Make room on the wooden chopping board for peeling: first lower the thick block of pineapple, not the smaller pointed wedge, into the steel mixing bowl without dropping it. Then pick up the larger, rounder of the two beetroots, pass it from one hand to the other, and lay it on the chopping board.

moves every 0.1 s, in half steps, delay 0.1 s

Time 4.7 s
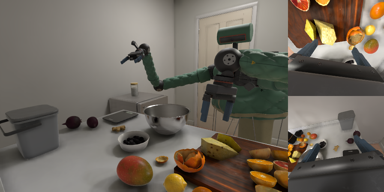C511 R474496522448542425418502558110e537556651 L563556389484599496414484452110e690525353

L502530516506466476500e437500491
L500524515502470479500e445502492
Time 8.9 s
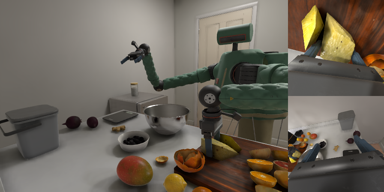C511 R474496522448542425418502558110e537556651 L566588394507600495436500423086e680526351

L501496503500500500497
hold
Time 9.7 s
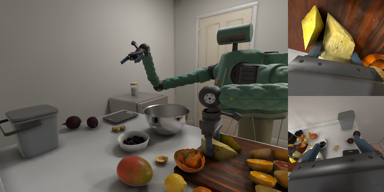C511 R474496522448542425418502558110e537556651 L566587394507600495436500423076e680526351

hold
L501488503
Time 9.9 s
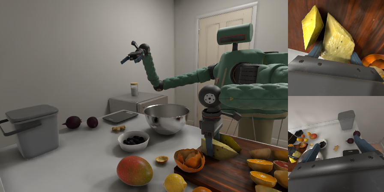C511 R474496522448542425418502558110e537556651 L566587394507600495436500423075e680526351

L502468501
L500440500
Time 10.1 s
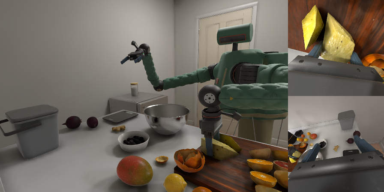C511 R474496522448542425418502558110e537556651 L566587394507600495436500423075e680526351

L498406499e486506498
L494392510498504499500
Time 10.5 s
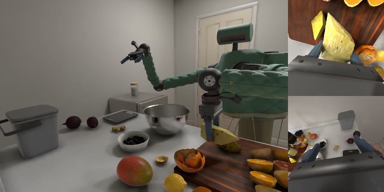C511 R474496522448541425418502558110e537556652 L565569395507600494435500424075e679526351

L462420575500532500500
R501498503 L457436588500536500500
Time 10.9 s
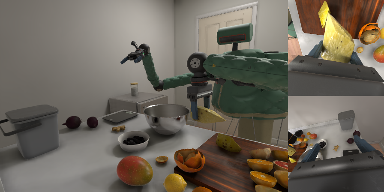C511 R473496522448542425418502558110e537556651 L556555410505600493420500440075e663523350

L449474602500536500500
L449482602500536500500
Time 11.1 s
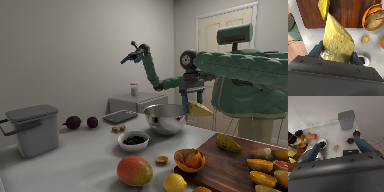C511 R473496522448542425418502558110e537556651 L552553418505600493414500449075e651521350

L447486601500536500500e375474524
L447490601499536502500
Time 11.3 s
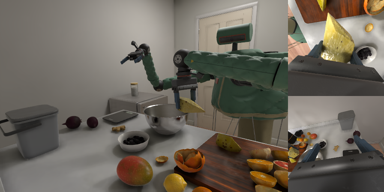C511 R474496522448542425418502558110e537555651 L545551431504600492407500463075e639519351

L446488603499536502500
L446490603500536500500
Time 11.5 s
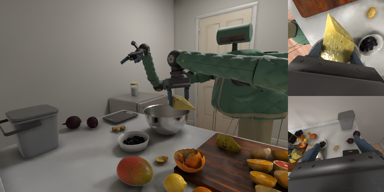C511 R474496522448542425418502558110e537555651 L541551438503600492404500472075e627516354

L446490603500536500500
L448494600500536500500e386482550
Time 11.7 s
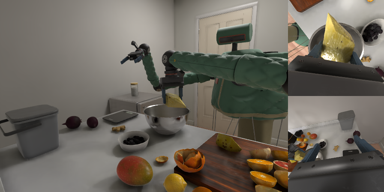C511 R474496522448542425418502558110e537555651 L534550451502600491401500488075e615514358

L454504589500534500500e399486551
L467516569499532502500e426500538
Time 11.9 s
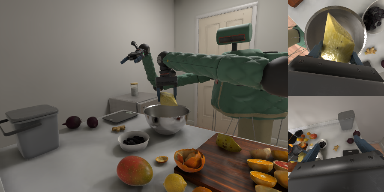C511 R473496522448542425418502558110e537555651 L528551461501600491400501501075e603512363

L485530537499524502500e458512522
L497530512502516501500e487516505
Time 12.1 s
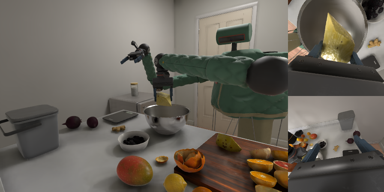C511 R473496522448542425418502558110e537555651 L525553468499600491401500512075e595511367

R504496500 L503516499e494508504
L503500499
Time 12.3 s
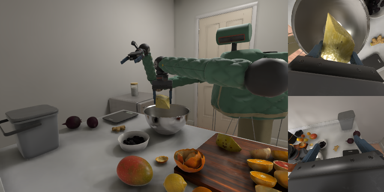C511 R474496522448542425418502558110e537555651 L524557468499600492401500516075e594512368

hold
hold
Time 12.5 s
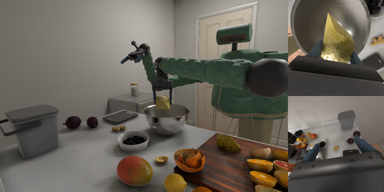C511 R474496522448542425418502558110e537555651 L524557468499600492401500516075e594512368

R502496505
L502496501497500501500
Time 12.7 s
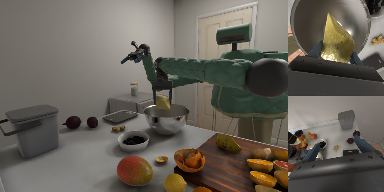C511 R474496522448542425418502558110e537555651 L524557468499600492401500516075e594512368

R504496502 L504512500
L504536500
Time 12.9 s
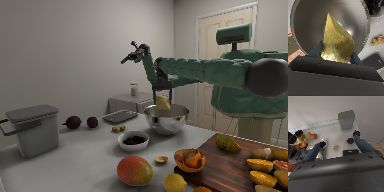C511 R474496522448542425418502558110e537555651 L524557468499600491401500516075e594512368

L505564498
L505588498
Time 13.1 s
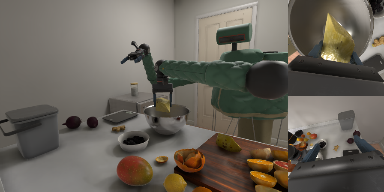C511 R474496522448542425418502558110e537555651 L524562467499600491401500516075e594514367

L506592500
L504582502e492532503
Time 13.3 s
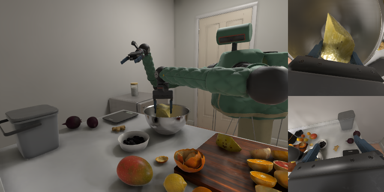C511 R474496522448542425418502558110e537555651 L525573467499600491401500516075e595518367

L504558502e491520505
L504540502e491514505
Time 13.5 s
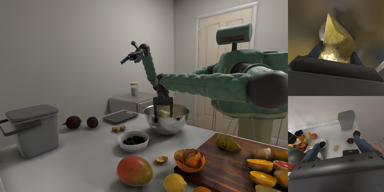C511 R474496522448542425418502558110e537555651 L525581467499600491401500516075e595521367

L503524503e489512506
L501518503e491510505
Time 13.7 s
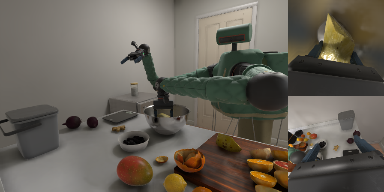C511 R474496522448542425418502558110e537556651 L525585467499600491401500516075e595522367

L501508503
L504500502
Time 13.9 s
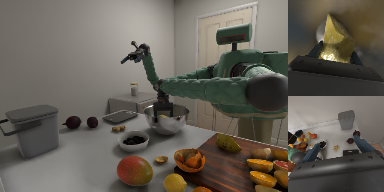C511 R474496522448542425418502558110e537555651 L525588467499600491401500516075e595523367

hold
hold
L502498501500500500514
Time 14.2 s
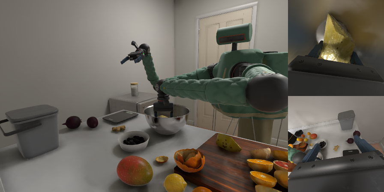C511 R474496522448542425418502558110e537555651 L525588467499600491401500516075e595523367

hold
hold
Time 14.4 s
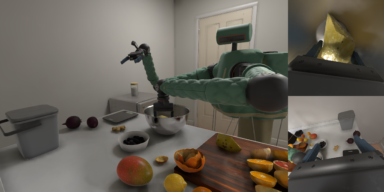C511 R474496522448542425418502558110e537555651 L525588467499600491401500516089e595523367

hold
L503496503
L503480503
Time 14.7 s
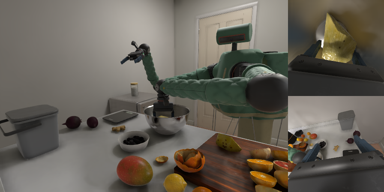C511 R474496522448542425418502558110e537555651 L525588467499600491401500516089e595523367

L502456505
L503428508
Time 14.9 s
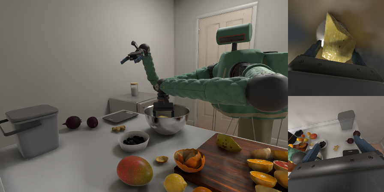C511 R474496522448542425418502558110e537555651 L525586467499600491401500516089e595523367

L503406508
L501392507e487462510
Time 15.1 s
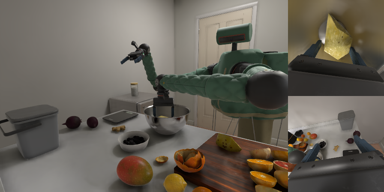C511 R474496522448542425418502558110e537555651 L525578468499600491401500516089e595521367

L498388506e487456510
L477394508497504503500
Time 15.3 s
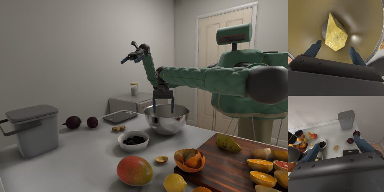C511 R474496522448542425418502558110e537555651 L525567468498600491401500516089e594517367

L451406508494510504500
L420436510491516505500
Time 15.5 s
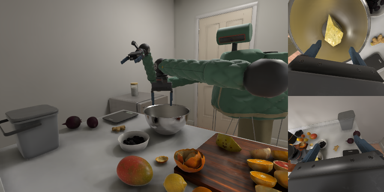C511 R474496522448541425418502558110e537555651 L522557469497599490402499518089e593513368

L398466510491520507500
L388488509490522509500e432490550
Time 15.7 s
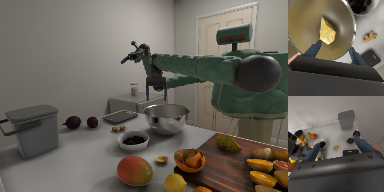C511 R474496522448542425418502558110e537555651 L513551469495599487403498524089e588510372

L386496509489524511500e437492547
L386496509489524511500e435494553
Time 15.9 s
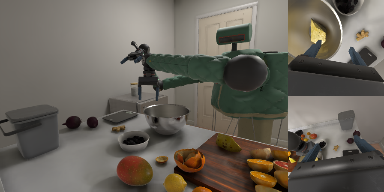C511 R473497522448542425418502558110e537555651 L501551470491598485405497532089e582509376

L387498511489524511500e437500552
L388500514489522511500e435502557
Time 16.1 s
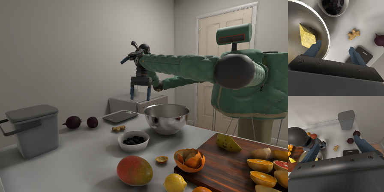C511 R474496522448542425418502558110e537555651 L489550471487597482409495540089e576508381

R504496502 L387502516489524511500e436502560
L386502518489524511500e437500563
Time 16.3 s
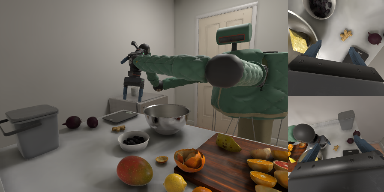C511 R474496522448542425418502558110e537555651 L478551472482596480412494547089e570507386

L386502519489524511500e438500565
L386504524489524511500e436504571
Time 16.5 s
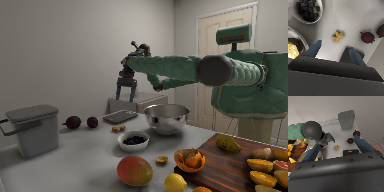C511 R474496522448542425418502558110e537555651 L466551474478595478417493555089e565506391

L389506527489524511500e437508573
L390508530488524512500e437506578
